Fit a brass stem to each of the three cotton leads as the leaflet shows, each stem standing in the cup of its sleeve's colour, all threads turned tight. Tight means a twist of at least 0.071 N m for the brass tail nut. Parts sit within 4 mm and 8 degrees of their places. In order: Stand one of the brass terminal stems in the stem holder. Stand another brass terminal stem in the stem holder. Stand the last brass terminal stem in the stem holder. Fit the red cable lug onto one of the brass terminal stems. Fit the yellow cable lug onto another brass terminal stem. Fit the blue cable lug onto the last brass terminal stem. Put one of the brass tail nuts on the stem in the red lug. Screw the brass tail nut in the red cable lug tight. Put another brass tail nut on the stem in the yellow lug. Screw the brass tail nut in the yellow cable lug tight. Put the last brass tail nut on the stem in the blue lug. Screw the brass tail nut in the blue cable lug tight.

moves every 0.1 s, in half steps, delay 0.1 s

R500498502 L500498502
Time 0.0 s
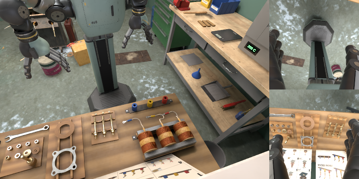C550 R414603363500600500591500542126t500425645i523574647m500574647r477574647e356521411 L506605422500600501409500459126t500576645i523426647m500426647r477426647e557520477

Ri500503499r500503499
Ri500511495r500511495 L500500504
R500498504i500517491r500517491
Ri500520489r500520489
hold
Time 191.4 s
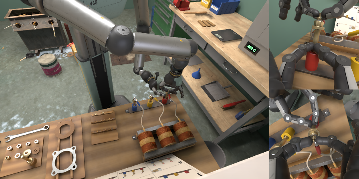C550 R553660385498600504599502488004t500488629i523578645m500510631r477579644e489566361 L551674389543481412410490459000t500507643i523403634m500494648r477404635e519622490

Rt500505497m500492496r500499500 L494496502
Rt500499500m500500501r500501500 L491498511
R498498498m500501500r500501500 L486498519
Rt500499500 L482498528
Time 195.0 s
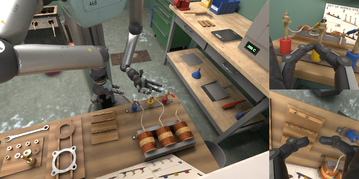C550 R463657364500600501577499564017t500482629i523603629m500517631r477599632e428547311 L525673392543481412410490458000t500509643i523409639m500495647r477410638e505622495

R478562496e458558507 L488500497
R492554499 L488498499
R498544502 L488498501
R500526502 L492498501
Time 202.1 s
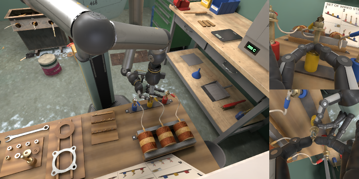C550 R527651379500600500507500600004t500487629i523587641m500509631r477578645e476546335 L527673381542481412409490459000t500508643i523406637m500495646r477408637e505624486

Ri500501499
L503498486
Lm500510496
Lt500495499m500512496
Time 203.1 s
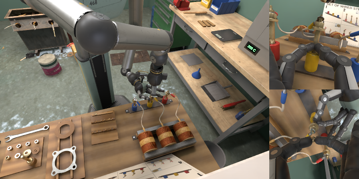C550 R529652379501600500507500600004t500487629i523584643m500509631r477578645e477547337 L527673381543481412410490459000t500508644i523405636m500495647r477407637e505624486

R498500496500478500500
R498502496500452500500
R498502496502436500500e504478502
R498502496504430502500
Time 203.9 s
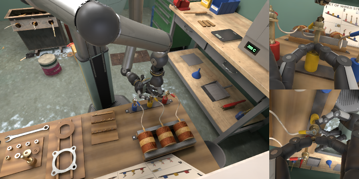C550 R529653378500600503433498574004t500487629i523584643m500509631r477578645e479541338 L527673381543481412410490459000t500508644i523405636m500495647r477407637e505624486

R498502494502438500500
R498502496502444500500
R498502498502454500500
R498500496502464500500
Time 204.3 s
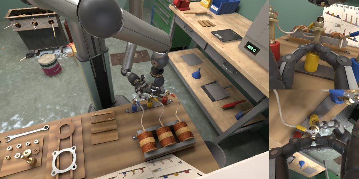C550 R529654378498600503407497537004t500487629i523584643m500509631r477578645e481537340 L527673381543481412410490459000t500508644i523405636m500495647r477407637e505624486

R498500496502480500500
hold
R498500498
R498498498500500500500
R498500498
R498504500
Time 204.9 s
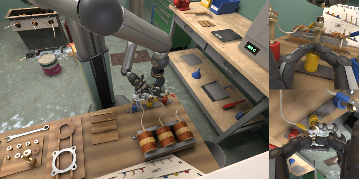C550 R529654377498600504403497525004t500487629i523584643m500509631r477578645e481536341 L527673381543481412410490459000t500508644i523405636m500495647r477407637e505624486

R496508500
R496510500
R498510498
R500510498
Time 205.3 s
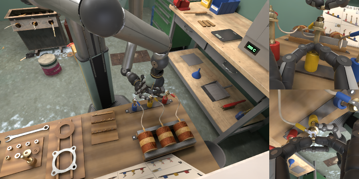C550 R528656378498600504403497525004t500487629i523584643m500509631r477578645e482537341 L527673381543481412410490459000t500508644i523405636m500495647r477407637e505624486

R498508498
R498506498
R498506498
R498506498
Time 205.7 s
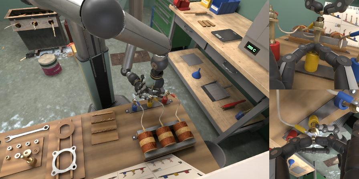C550 R529657378498600504403497525004t500487629i523584643m500509631r477578645e482538341 L527673381543481412410490459000t500508644i523405636m500495647r477407637e505624486

R498506498
R498506498
R498506498
hold
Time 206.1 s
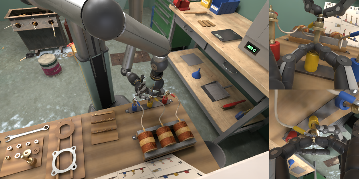C550 R529659378498600504403497525004t500487629i523584643m500509631r477578645e482540342 L527673381543481412410490459000t500508644i523405636m500495647r477407637e505624486

R498502498
hold
hold
R498502498500528502500
R498502500500560502500e496518494
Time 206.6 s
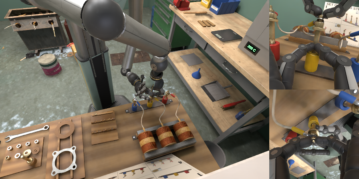C550 R528659378498600504404497527004t500488629i523584643m500509631r477578645e482540342 L527673381543481412410490459000t500508644i523405636m500495647r477407637e505624486

R498502500498588502500m500485490
R498502500498606502500
R498502500498618504500
R498502500498618504500e485538491
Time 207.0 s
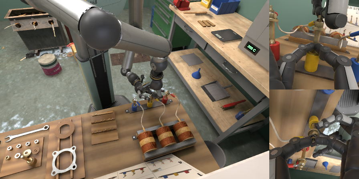C550 R528659378498600504443496582004t500487629i523584643m500509631r477578645e480545339 L527673381543481412410490459000t500508644i523405636m500495647r477407637e505624486

R500502500498618504500
R500502500496618504500
R500504500496620504500
R498504500498610502500e490530499
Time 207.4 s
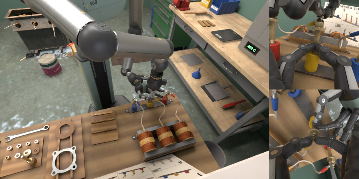C550 R529659378497600504527497596004t500487629i523584643m500509631r477578645e477554338 L527673381543481412410490459000t500508644i523405636m500495647r477407637e505624486

R498502498498570502500
R498502498500524500500
hold
hold
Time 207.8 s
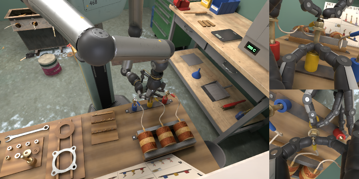C550 R529659379498600504564498576004t500487629i523584643m500509631r477578645e475557338 L527673381543481412409490459000t500508644i523405636m500495647r477407637e504623486

R498498498t500507496i500503498m500488493
R500496496t500502499i500501499m500496498
R500494496t500499500i500501500m500501500
R500494496500496500500
R498496498500472500500t500498500i500502499m500502500
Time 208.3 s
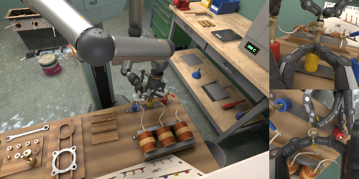C550 R529658378498600504564498577004t500487629i523583644m500509631r477578645e475557337 L527673381543481412410490459000t500508644i523405636m500495647r477407637e505623486

R496498498502442498500t500498500i500505497m500503500r500506497
R498498498504412498500t500499500i500510493m500503500r500513493
R498498498504394498500i500507495r500514492
R498498498502386496500i500511492r500514492e517462507
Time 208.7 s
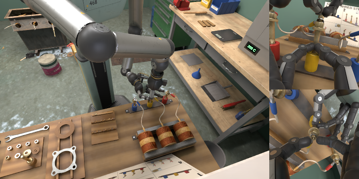C550 R529658378497600504519496598009t500486629i523589640m500512631r477585641e476554338 L527673381543481412410490459000t500508644i523405636m500495647r477407637e505623486

R496500498502382496500i500509493r500511492
R496500496504384496500i500508494r500510493
R496500496504386496500i500505496r500507494
R498500496504384496500i500506495e517456515
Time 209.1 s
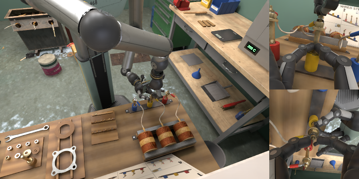C550 R529658378498600504436495577009t500485629i523597634m500512631r477599632e479546339 L527673381543481412409490459000t500508644i523405636m500495647r477407637e505624486

R498500496502392498500
R498500498502432498500r500503497
hold
R496500496500498500500
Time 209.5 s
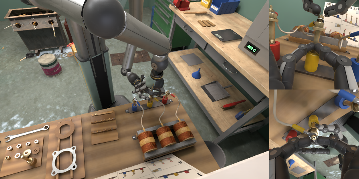C550 R529658378498600504403497524009t500485629i523602630m500513631r477600632e483539342 L527673381542481412409490459000t500508644i523405636m500495647r477407637e505624486

hold
Rt500502500m500498500r500502498
R498502498t500505500m500495500
R498504498m500495500
Rt500502500m500495500
